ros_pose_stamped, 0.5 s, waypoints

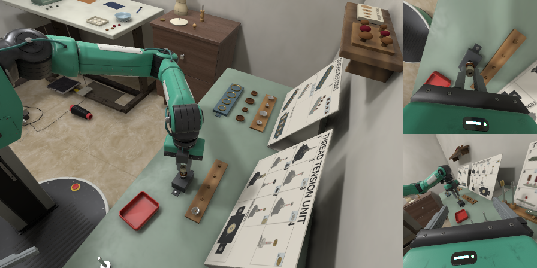R 551 -38 207, 30 95 -7, 94 -30 -17, 110. L 529 378 92, 0 0 -100, 86 51 0, 19. Camera 795 40 695, -37 59 -72, 79 60 8
right_pose: {position: {x: 0.5514, y: -0.0383, z: 0.2069}, orientation: {x: -0.624, y: -0.383, z: -0.512, w: 0.449}}
right_gripper: {position: 0.1100}
left_pose: {position: {x: 0.5286, y: 0.3782, z: 0.0918}, orientation: {x: 0.493, y: 0.870, z: -0.001, w: 0.000}}
left_gripper: {position: 0.0190}

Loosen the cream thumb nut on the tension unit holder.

right_pose: {position: {x: 0.5513, y: -0.0380, z: 0.2069}, orientation: {x: -0.624, y: -0.383, z: -0.512, w: 0.449}}
left_pose: {position: {x: 0.5285, y: 0.3781, z: 0.0917}, orientation: {x: 0.778, y: 0.629, z: 0.000, w: 0.001}}
left_gripper: {position: 0.0290}
